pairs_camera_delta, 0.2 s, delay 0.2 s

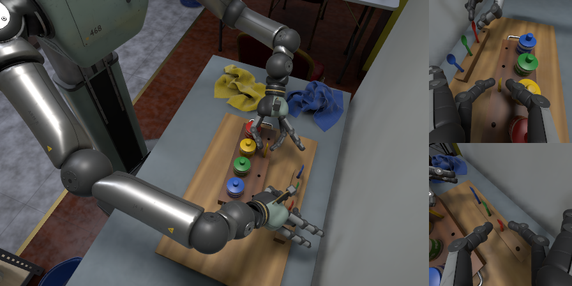R 196 161 780, 66 2 76, 52 71 -47, 26, tips 0 -23 145, 23 102 129, 0 21 146, -23 103 129. L 158 5 895, -14 99 10, -98 -15 13, 18, tips 0 18 145, 23 -100 132, 0 -17 147, -23 -102 129. Base. Camera 1664, 1 -56 -83

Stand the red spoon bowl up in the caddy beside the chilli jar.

R: position x=+10 y=+3 z=+14 rotation rx=+0.0 ry=+0.1 rz=+0.1 grip=-12 thumb thumb_x=+0 thumb_y=+7 thumb_z=+0 index index_x=+0 index_y=+0 index_z=+0 middle middle_x=+0 middle_y=-6 middle_z=+0 ring ring_x=+0 ring_y=+0 ring_z=+0 | L: position x=+0 y=+0 z=+0 grip=+1 thumb thumb_x=+0 thumb_y=+0 thumb_z=+0 index index_x=+0 index_y=-4 index_z=-4 middle middle_x=+0 middle_y=+0 middle_z=+0 ring ring_x=+0 ring_y=+0 ring_z=+0 | base forward=+0 left=+0 turn_left=+0.0
